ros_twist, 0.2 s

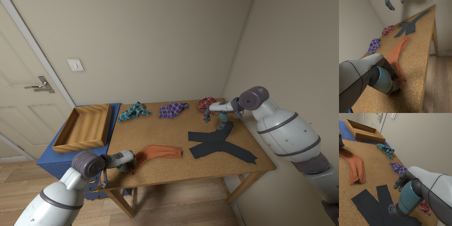R 634 -303 994, 0 0 -100, 82 57 0, 55, tips 21 20 153, 30 96 155, 6 96 154. L 509 176 822, 4 -2 -100, -71 71 -4, 0, tips 22 -51 153, 29 -73 154, 6 -71 155. Base. Head -6 41. Camera 166 -9 1506, 75 -8 -66, -10 -99 0

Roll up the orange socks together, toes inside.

right_twist: {linear: {x: 0.000, y: 0.000, z: 0.000}, angular: {x: 0.00, y: 0.00, z: 0.00}}
right_gripper: {position: 0.056}
right_thumb: {thumb_x: 0.000, thumb_y: 0.000, thumb_z: 0.000}
right_index: {index_x: 0.000, index_y: 0.000, index_z: 0.000}
right_middle: {middle_x: 0.000, middle_y: 0.000, middle_z: 0.000}
left_twist: {linear: {x: 0.002, y: -0.003, z: 0.011}, angular: {x: 0.05, y: 0.05, z: 0.00}}
left_gripper: {position: 0.000}
left_thumb: {thumb_x: 0.000, thumb_y: 0.000, thumb_z: 0.000}
left_index: {index_x: 0.000, index_y: 0.000, index_z: 0.000}
left_middle: {middle_x: 0.000, middle_y: 0.000, middle_z: 0.000}
cmd_vel: {linear: {x: 0.000, y: 0.000}, angular: {z: 0.00}}
head: {pan: 0.00, tilt: 0.00}
